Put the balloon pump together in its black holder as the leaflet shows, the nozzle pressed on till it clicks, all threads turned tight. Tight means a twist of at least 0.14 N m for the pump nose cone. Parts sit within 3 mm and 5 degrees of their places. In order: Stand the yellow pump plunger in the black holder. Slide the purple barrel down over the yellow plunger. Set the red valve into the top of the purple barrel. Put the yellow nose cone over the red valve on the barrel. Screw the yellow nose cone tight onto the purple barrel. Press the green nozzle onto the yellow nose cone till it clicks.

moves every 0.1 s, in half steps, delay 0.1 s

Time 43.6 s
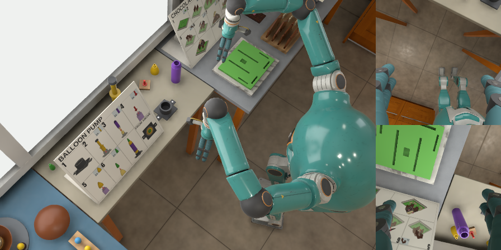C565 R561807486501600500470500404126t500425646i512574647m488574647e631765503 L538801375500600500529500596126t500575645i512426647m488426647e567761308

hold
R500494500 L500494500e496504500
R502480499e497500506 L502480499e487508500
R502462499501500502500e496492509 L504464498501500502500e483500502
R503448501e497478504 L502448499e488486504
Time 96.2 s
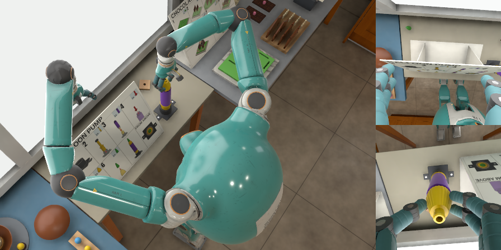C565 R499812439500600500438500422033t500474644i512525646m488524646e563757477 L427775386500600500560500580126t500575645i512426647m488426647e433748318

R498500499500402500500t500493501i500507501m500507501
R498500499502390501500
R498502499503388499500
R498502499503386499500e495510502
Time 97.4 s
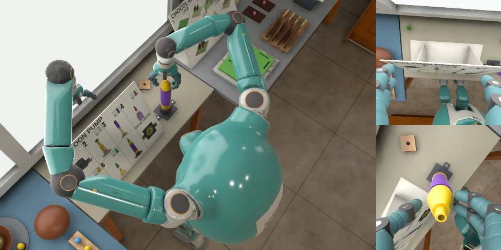C565 R498812438500600500600500508048t500467645i512532647m488532647e560764478 L427775386500600500560500580126t500575645i512426647m488426647e433748318

R503500499501388498500
R503502499500388500500
R503502499500386500500e499510502
R503500499500386500500
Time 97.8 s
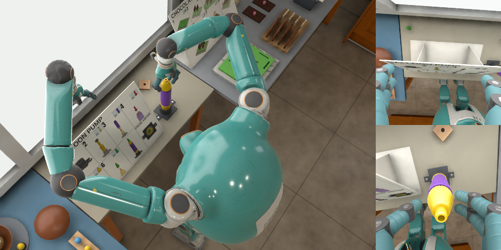C565 R499812438500600500562500578048t500467645i512532647m488532647e559768479 L427775386500600500560500580126t500575645i512426647m488426647e433748318

R502500501500388500500
R502500501502388501500
R502500501503388499500e503496499
R501500503503388499500e505486498
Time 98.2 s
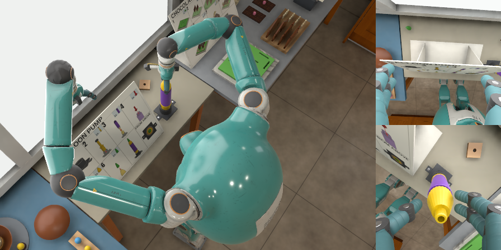C565 R499812438500600500483500599048t500467645i512532647m488532647e559771479 L427775386500600500560500580126t500575645i512426647m488426647e433748318

R499500502500390500500t500504500i500496500m500496500
R501504503500388500500t500508499i500494499m500494499
R499500502500390500500t500503500i500497500m500497500e499506502
R499500502501402498500t500505500i500495500m500495500e503486499
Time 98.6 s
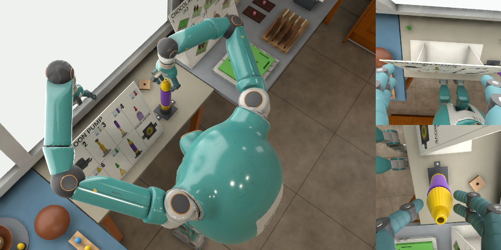C565 R499812439500600500416500555042t500470645i512530647m488529646e560770479 L427775386500600500560500580126t500575645i512426647m488426647e433748318

R499500502503420499500t500504500i500496500
R500498500502454501500i500495500m500495500
R500502500500484500500t500504500i500495500m500495500
Rt500501500i500499500m500499500
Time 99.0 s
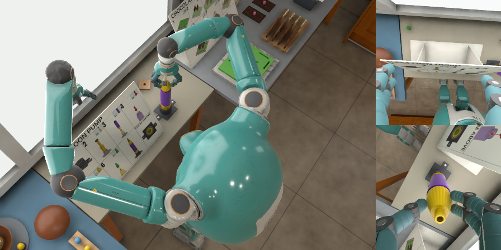C565 R499812439500600501400500501033t500474645i512525646m488525646e560769479 L427775386500600500560500580126t500575645i512426647m488426647e433748318

Rt500513496i500491497m500491497
R500502500t500525490i500483494m500482494
R500506500500508500500t500531485i500477491m500476491
R500508500500520500500t500529486
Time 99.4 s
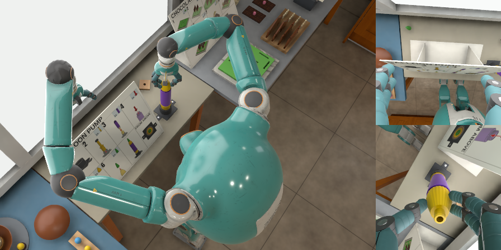C565 R499812439500600501400500500030t500477645i512523646m488524646e560769479 L427775386500600500560500580126t500575645i512426647m488426647e433748318

R500510500498546499500t500529486i500476491m500475491
R500512500498574499500
R500512500498588499500
R500512500498590499500
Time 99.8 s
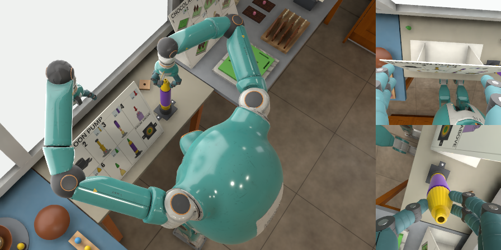C565 R499812439500600500405499532028t500478644i512523646m488524646e560769479 L427775386500600500560500580126t500575645i512426647m488426647e433748318

R500512500498590499500
R498512499498590499500
R498510499498590499500
R498512499499590497500
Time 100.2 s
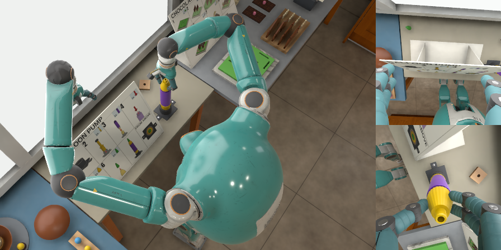C565 R499812439499600500444499583028t500478644i512523646m488524646e560768479 L427775386500600500560500580126t500575645i512426647m488426647e433748318

R500512500498590499500
R500510500498590499500
R499512502498590499500
R497512501498592499500
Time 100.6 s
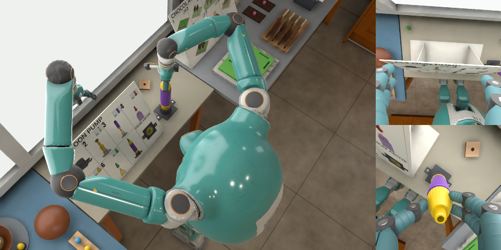C565 R499812438499600501498499600028t500478644i512523646m488524646e560766479 L427775386500600500560500580126t500575645i512426647m488426647e433748318

R497512501498592499500
R499512502497590501500
R499512502497590501500
R499512502498592499500
